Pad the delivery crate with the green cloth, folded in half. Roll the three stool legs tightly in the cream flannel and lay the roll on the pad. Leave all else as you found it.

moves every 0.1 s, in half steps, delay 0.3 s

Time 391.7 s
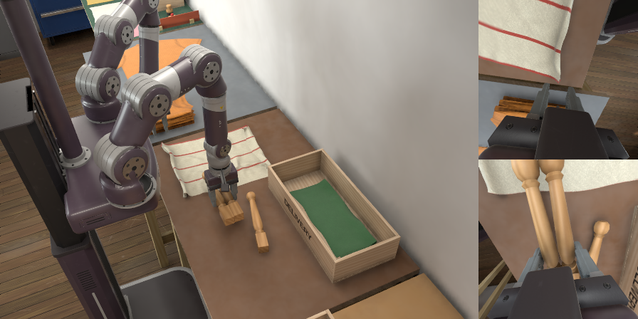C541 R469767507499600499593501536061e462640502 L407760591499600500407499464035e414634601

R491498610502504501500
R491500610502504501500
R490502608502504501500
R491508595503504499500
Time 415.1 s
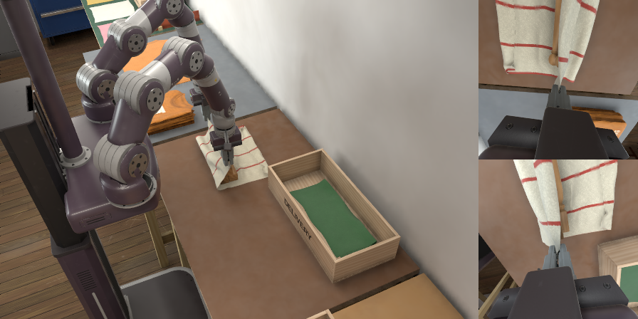C541 R476757536499600500595501530008e456640506 L455757603499600500405499470003e437636585

R508532501 L508548501
R503522499 L503548499
R501518498 L499548497
R499516497500500500504 L499544497501500498510
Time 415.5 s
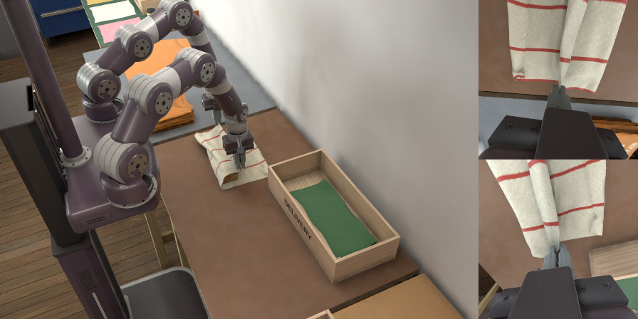C541 R483765538499600500595501530008e460649508 L462766604499600500405499470003e441646587

R503512499 L504526500
R508506501501500498512 L508508501500500500512
R512500502 L510498502
R513502501500500500506 L510496502503500499506
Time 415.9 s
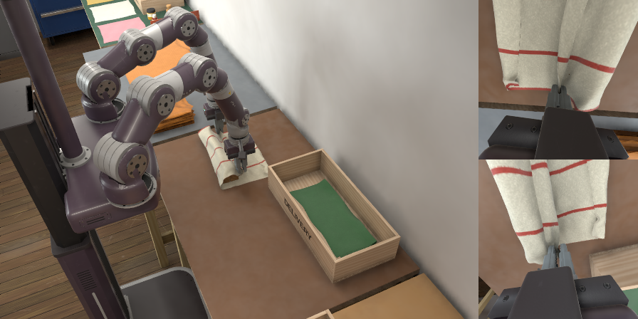C541 R483769538499600500595501530012e461652509 L462777605500600500405500470013e443654588

R516512502 L510494502
R518524505500500500504 L508492501500500500504
R519532505 L508490501
R519532505 L506490500
